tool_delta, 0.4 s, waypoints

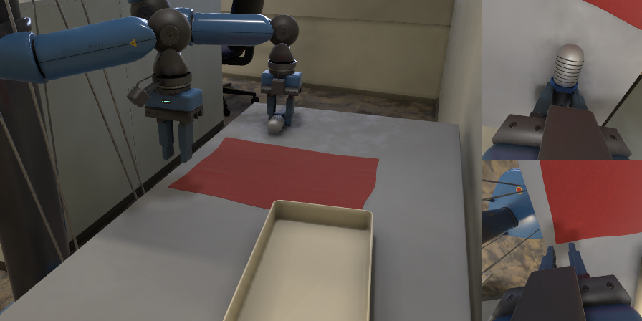R -123 358 836, 0 100 0, 92 0 -38, 28. L 98 413 1173, 0 100 0, -96 0 30, 36. Base. Camera 428, 0 41 91, 100 1 0

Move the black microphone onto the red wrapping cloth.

R500500500 L500501499500500500488 B500500500
